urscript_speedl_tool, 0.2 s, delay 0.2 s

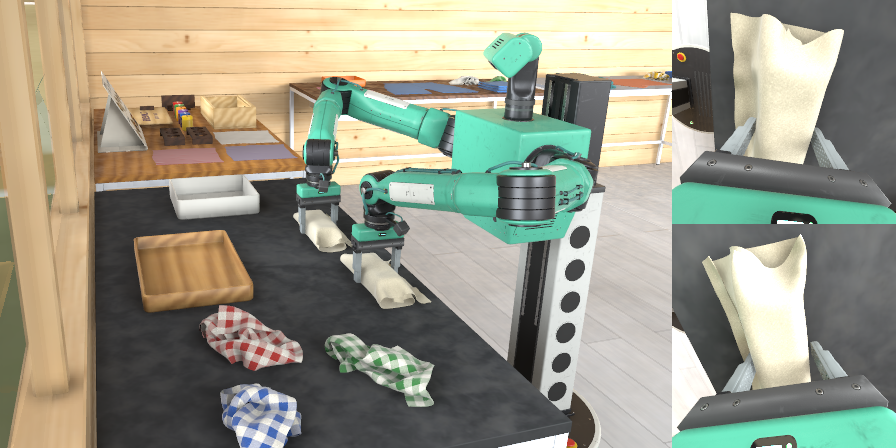R -34 625 1756, 0 100 1, -94 0 -33, 77. L 106 625 1439, -1 100 1, -95 0 -32, 80. Base. Camera 649, 1 33 94, 100 -2 0

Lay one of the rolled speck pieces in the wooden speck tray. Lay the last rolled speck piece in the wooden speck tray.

speedl(in_tool([0.000, 0.000, 0.000, 0.00, 0.00, 0.00]), a=5) # right
rq_move(76) # right
speedl(in_tool([0.000, -0.001, 0.001, 0.00, 0.00, 0.00]), a=5) # left
rq_move(70) # left
set_base([0.000, 0.000, 0.00])
